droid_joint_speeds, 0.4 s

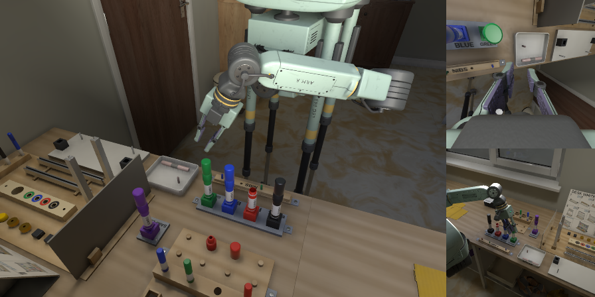R joints -81 101 65 129 55 78 114, 570 -23 926, 9 -42 -90, 19 -88 43, 26. Torso joints 562. Base. Camera 1020 357 1355, -64 -46 -62, -57 82 -2

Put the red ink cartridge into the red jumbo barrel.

[0.11, 0.28, 0.14, -0.58, 0.12, 0.51, 0.42, 0.78, 0.004, 0.000, 0.000, 0.000]
